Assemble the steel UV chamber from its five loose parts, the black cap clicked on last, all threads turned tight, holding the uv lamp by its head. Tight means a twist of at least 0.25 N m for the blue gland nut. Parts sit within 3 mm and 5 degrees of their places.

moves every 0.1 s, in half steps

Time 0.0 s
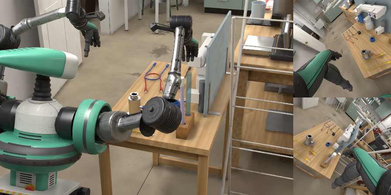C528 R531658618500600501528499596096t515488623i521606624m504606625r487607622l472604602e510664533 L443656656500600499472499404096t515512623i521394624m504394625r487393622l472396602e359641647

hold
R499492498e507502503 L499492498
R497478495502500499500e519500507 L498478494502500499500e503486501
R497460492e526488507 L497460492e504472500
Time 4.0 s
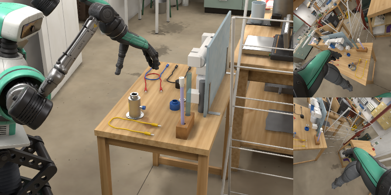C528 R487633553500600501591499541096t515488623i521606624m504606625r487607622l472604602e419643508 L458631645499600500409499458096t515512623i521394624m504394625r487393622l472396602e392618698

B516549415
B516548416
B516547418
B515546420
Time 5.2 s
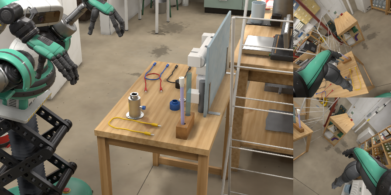C528 R430633541501600501598499479096t515488623i521606624m504606625r487607622l472604602e347642547 L461631632499600501402499521096t515512623i521394624m504394625r487393622l472396602e441618714

B507524458
B506521465
B505517472
B504513478
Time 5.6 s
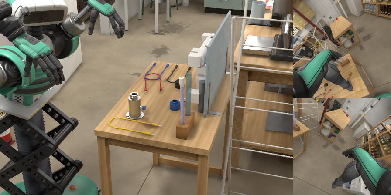C528 R421633542501600500595499469096t515488623i521606624m504606625r487607622l472604602e338642557 L461631630499600501405499530096t515512623i521394624m504394625r487393622l472396602e450618713

B502509484
B501505491
hold
hold
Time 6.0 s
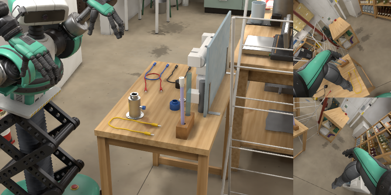C528 R418633542501600501594499467096t515488623i521606624m504606625r487607622l472604602e335642560 L461631629499600501405499533096t515512623i521394624m504394625r487393622l472396602e452618713

hold
hold
hold
hold
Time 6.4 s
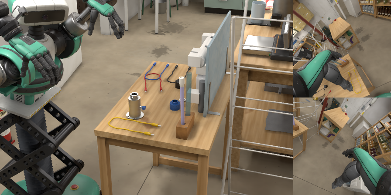C528 R419633542501600501594499467096t515488623i521606624m504606625r487607622l472604602e335642560 L461631629499600501405499533096t515512623i521394624m504394625r487393622l472396602e452618713

hold
Li501500500m501500500r500516501l500505502
Li502500500r500544493l502529507
Lm502500500r502563465l506558492
Li502500500r503549448l507559464
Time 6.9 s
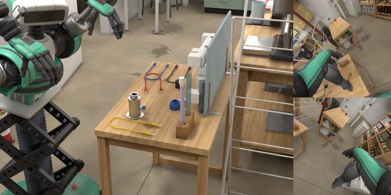C528 R419633542501600501594499467096t515488623i521606624m504606625r487607622l472604602e335642560 L461631629499600501405499533096t515512623i523395624m505394625r488437614l473426609e452618713

Lr502521456l505535455
Lr501504479l501508466
Ll500499486
L501500502t500499500i500504501m500502500r500501495l501500494
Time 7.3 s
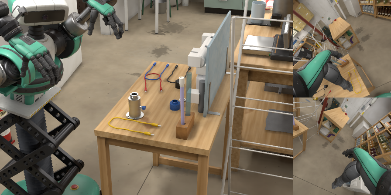C528 R418633542501600501594499467096t515488623i521606624m504606625r487607622l472604602e335642560 L461631629499600501405499533096t515512623i524395624m506394625r490460570l478461563e452618713

L516508507t500493501i500510501m500507500r500500496e501496516
L540518515t500489501i500514501m500512500e501492535
L564530526t500485501i500512500m500512500e508498547
L582540533t500487500i500511500m500512500e522516550
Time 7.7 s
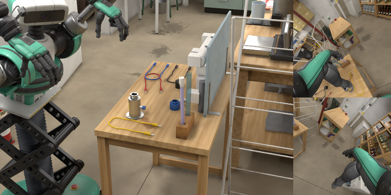C528 R418633542501600501594499467096t515488623i521606624m504606625r487607622l472604602e335642560 L468635632500600501405499533080t515501624i524409626m506405625r490460567l479461560e453617719

L591544535t500488500i500511500m500512500
L593544536t500493500i500504500m500512500
L592544534t500493500i500504500m500505500
L591544535499500498500t500498500i500501500
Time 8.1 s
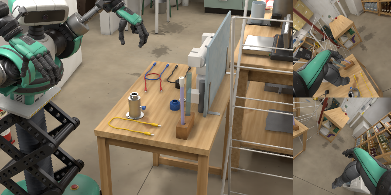C528 R419633542501600501594499467096t515488623i521606624m504606625r487607622l472604602e335642560 L488645639499600501405499533057t515490624i524417626m506418625r490460567l479461560e460624727

L591544535t501486499i499508499m500505499r500499498l500500499
L591544535t500498500i500502500m500502500r500500499l500499500
L591544535t500488499i500506500m500507499r500500498l500500499
L592544534t499505500i500498500m500499500r500500501l500500501
